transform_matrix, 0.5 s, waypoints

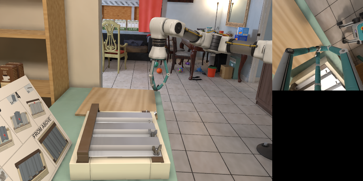R 631 -210 141, 0 -1 -100, -60 80 -1, 8, tips 0 -11 199, 10 6 199, -7 5 198. Base. Camera 517 854 483, 18 -93 -32, -98 -21 4
matrix: -0.798 -0.603 0.002 0.631 -0.603 0.798 -0.006 -0.210 0.002 -0.005 -1.000 0.141; gripper: 0.008; thumb: 0.000 -0.011 0.199; index: 0.010 0.006 0.199; middle: -0.007 0.005 0.198
base: 0.000 0.000 0.000

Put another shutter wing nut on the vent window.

matrix: -0.067 -0.998 0.002 0.615 -0.998 0.067 0.003 -0.040 -0.003 -0.002 -1.000 0.141; gripper: 0.000; thumb: 0.000 0.000 0.195; index: -0.001 -0.005 0.194; middle: 0.001 -0.002 0.195
base: 0.000 0.000 -0.001
